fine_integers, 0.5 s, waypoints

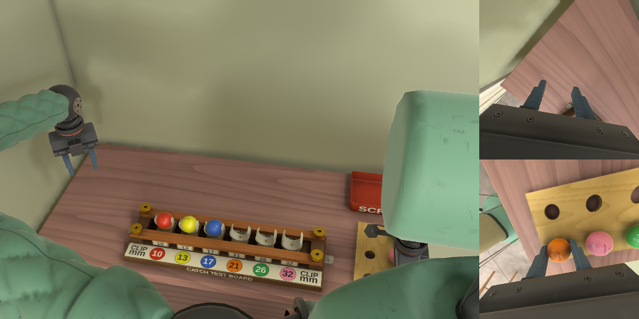R 498 -181 31, 0 0 -100, 97 -26 0, 41. L 827 588 140, 0 0 -100, 33 -94 0, 50. Base. Camera -148 223 1022, 74 -4 -67, -6 -100 -1
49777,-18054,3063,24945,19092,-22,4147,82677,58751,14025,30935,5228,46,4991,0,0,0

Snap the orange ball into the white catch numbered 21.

49774,-18062,4051,24910,19207,-37,3279,82692,58715,14043,30937,5228,46,4991,2,-41,1
